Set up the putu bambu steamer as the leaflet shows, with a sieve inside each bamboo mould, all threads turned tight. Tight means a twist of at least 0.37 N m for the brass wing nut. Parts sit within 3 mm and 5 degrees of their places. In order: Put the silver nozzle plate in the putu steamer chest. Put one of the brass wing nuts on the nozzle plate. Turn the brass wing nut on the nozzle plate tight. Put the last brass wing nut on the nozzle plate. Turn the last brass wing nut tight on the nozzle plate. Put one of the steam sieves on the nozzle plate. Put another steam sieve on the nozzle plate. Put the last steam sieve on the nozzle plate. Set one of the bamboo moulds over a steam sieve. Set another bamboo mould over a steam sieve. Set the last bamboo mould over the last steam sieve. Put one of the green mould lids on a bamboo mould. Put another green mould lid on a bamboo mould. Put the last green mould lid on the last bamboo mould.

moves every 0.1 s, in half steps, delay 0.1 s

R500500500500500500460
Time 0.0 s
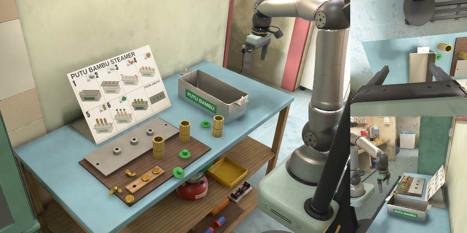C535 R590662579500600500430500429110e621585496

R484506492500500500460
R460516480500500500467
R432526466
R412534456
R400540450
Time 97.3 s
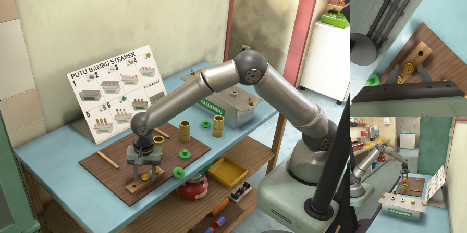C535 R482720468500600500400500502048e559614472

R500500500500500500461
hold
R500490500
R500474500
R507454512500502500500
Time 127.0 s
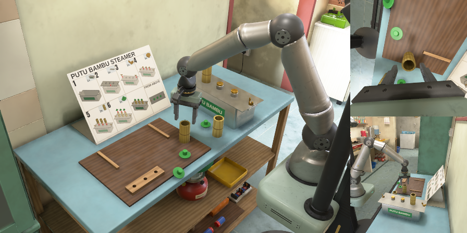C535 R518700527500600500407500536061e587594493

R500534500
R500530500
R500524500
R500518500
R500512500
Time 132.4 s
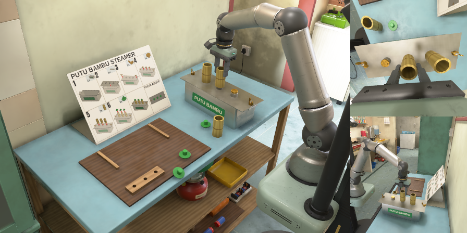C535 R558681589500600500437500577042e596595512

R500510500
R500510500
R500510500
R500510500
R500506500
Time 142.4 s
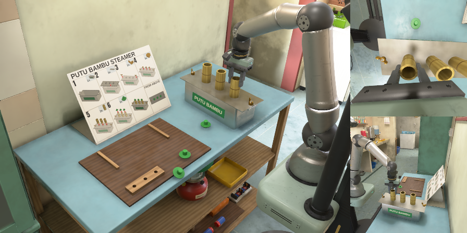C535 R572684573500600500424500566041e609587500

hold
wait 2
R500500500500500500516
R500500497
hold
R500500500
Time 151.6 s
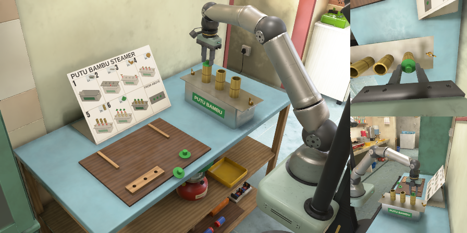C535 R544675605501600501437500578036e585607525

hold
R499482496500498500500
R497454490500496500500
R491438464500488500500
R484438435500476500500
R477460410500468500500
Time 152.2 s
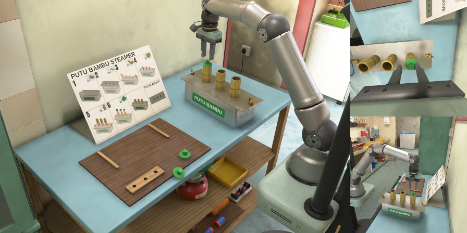C535 R542665600501600501432500573036e587604522

R474490399499462498500
R471522394499458498500
R474544395500456500500
R475556396498452501500
R474562399497450500500
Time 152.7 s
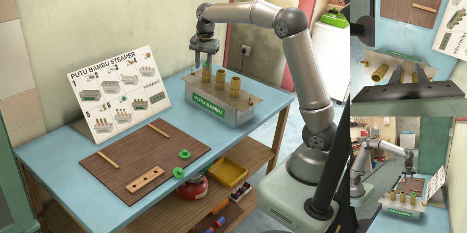C535 R535668572501600501409500541036e594594506

R474564402499448498500
R474562402500448500500
R473562400498450501500
R474562399498448501500
R476564401500450500500
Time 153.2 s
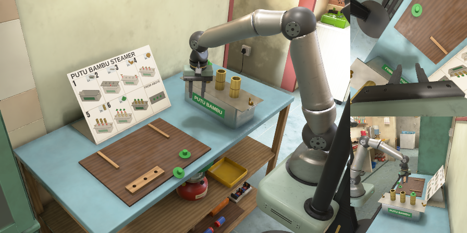C535 R529684547500600501400500498036e596590498

R476564401500452500500
R474564402499454498500
R474562402497456500500
R475560404498460501500
R477558410500466500500
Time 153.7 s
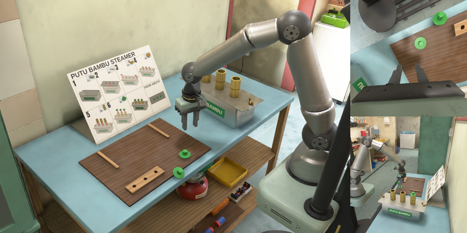C535 R522702519501600500411501453036e592591493

R482546426500476500500
R487534450498488501500
R494518472498494501500
R496506488
hold
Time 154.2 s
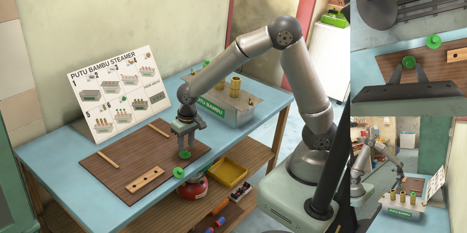C535 R518713502500600500423500437036e585594490

R500500500
hold
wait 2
R498512501
R498524504
R500528503
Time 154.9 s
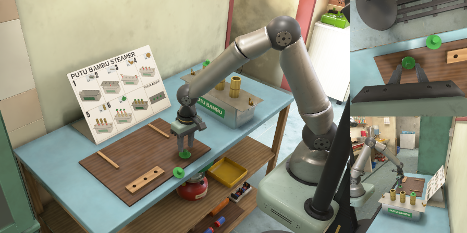C535 R518714502500600500423500437036e584595491

R501524502
R500520500
R500516500
hold
hold
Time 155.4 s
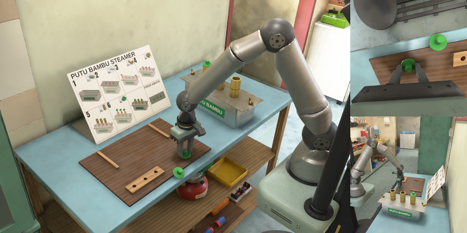C535 R518721502500600500422500437036e580597492

R500500500
hold
R500500500500500500464
hold
hold
hold
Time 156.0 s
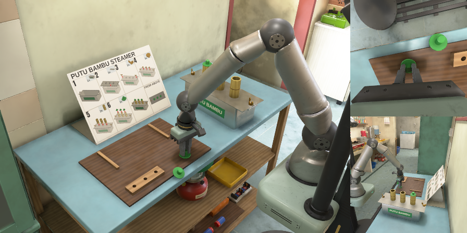C535 R518721502500600500422500437016e580597492

R500498500
R501484502
R503468508500502500500
R514448529500508500500
R524434555500514500500
R534426575500520500500
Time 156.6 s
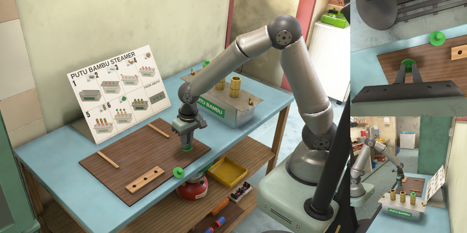C535 R520712507500600500420500440016e585594491

R539426586500526500500
R543426590500528500500
R543426590502530499500
R543428590500532497500
R541428592500532500500
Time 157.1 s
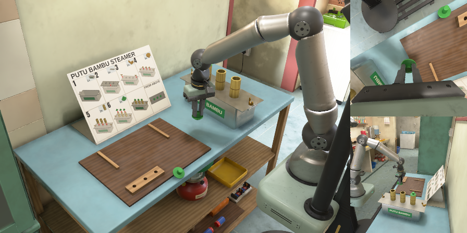C535 R531691530500600500407500462016e600588493

R541428592500532500500
R543428590500534500500
R544438595500534500500
R547448600502532499500
R549464606502530499500
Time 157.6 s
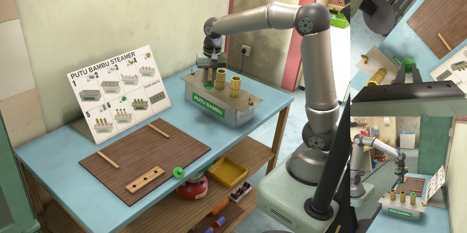C535 R541674554499600500400499490016e606587496

R550478610500528500500
R550494607500524500500
R546506598500520500500
R535510574502514499500
R523510550502508499500
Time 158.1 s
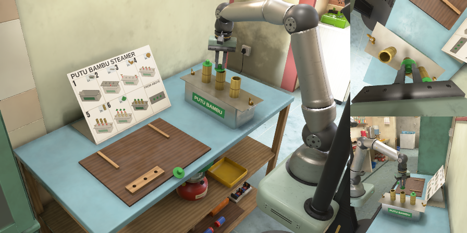C535 R555669582500600499401500515016e602591508

R511504524
R504502509
hold
hold
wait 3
R500502500
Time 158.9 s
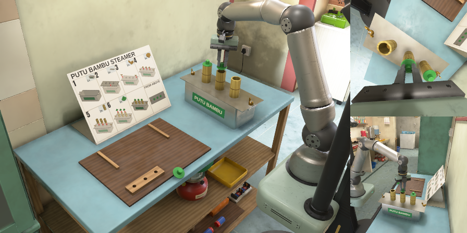C535 R558670589500600500402500519016e601593512

R500506500
R500510500503500500500
R500510500
R502508499
R500510500
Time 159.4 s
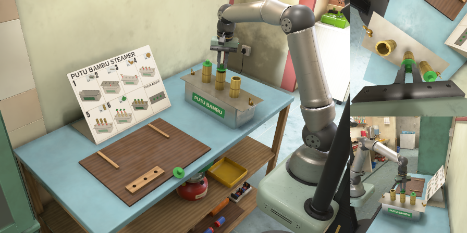C535 R558672589500600501402500519016e601593511

R500510500
R500510500
R500510500
R500510500
hold
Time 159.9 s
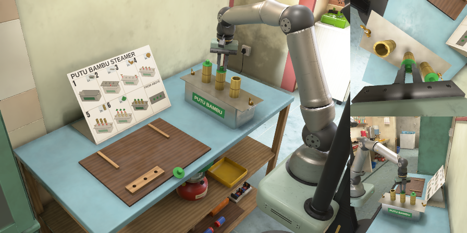C535 R558675589500600501402500519016e600593512

R500500500
hold
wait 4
R500500500500500500520
hold
hold
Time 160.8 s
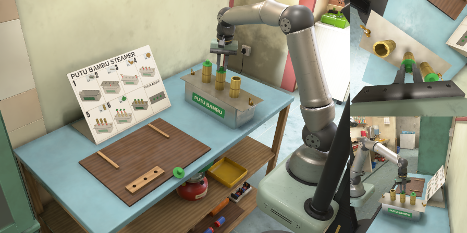C535 R558675589500600501402500519034e600593512

hold
R499498498
R498482494
R496464488
R485470464501494502500
R472490433504488502500
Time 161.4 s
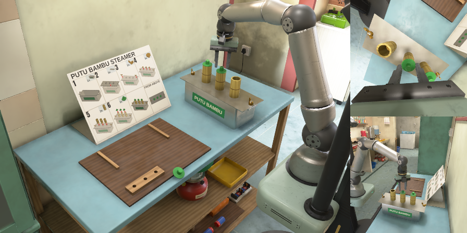C535 R557670587500600502402500518036e601592510

R463510410506482505500
R460524403508478507500
R457534400508476507500
R457540400509474506500
R458542401510474507500
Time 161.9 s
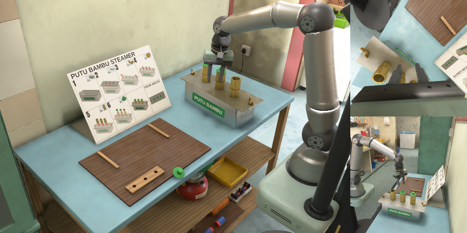C535 R548674564495600507400494501036e608587497

R458542401512472506500
R458544401512472506500
R460544403512470506500
R460544403514470505500
R457544402514472505500
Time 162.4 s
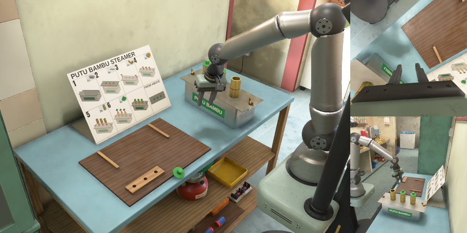C535 R537687537486598516404490473036e613585488

R457544402514472505500
R460544403515472504500
R460544403515472504500
R458544401514474502500
R458544401514476502500
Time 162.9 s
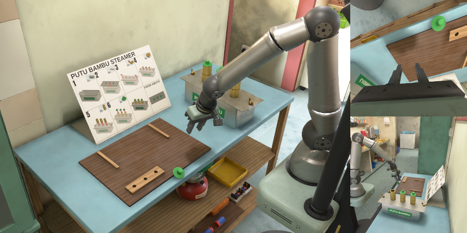C535 R524700508476594525417493445036e607585484

R460544403514478502500
R462542406513480500500
R464538412511482502500
R472530433508488501500
R482520456
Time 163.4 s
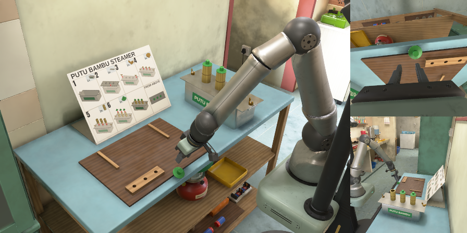C535 R514711482470590532429501430036e592590475

R490510477500498500500
R496502491
hold
hold
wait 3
R502514499500500497500
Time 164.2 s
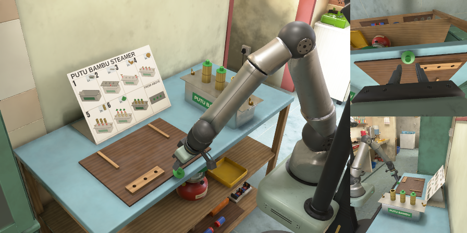C535 R512713478469590532430501429036e588592472

R502528499499500496500
R500532500
R501528502499500498500
R500524500
R500518500
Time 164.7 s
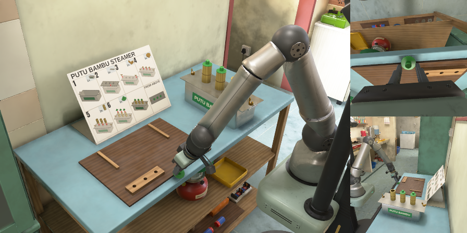C535 R512719477471590531430502429036e583595471

hold
R500502500
hold
hold
R500500500500500500464
hold
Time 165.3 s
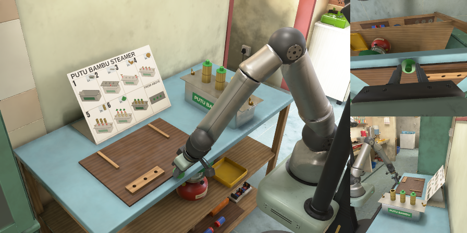C535 R512722478472591531430502429036e582596470

hold
hold
R500498500
R501484502
R505468506500502500500
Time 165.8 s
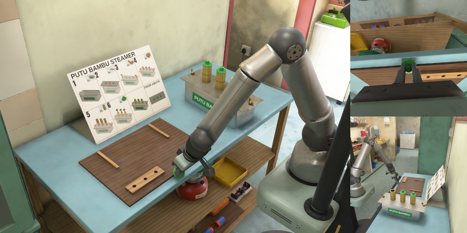C535 R512721478472591531430502429016e582596470

R518452527494514502500
R531440552488526504500
R544434572482536506500
R551436582480546507500
R554438585480552507500
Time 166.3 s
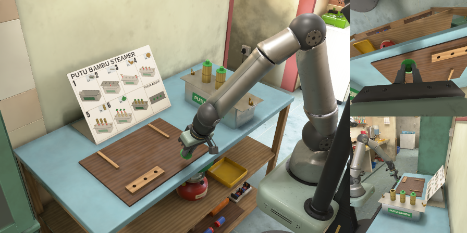C535 R518708488474592528418495443016e596589478

R554438582479554506500
R551440582478556504500
R549442578478556504500
R546444575481556504500
R548444574482556503500
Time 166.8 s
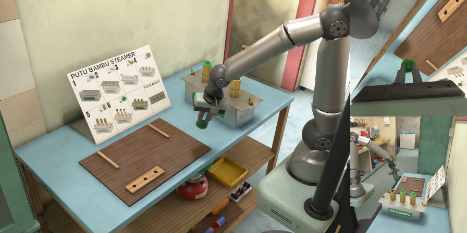C535 R534689513482596519402482499016e617584482

R548444574483556500500
R548444574483558500500
R548448577484558499500
R550452580486558498500
R554460585486558498500
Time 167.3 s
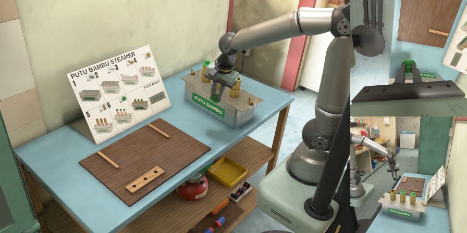C535 R547674533490599511416485553016e625583483

R557468590488558497500
R560482597488556494500
R563492600488554494500
R560504597491550494500
R557510590494542495500
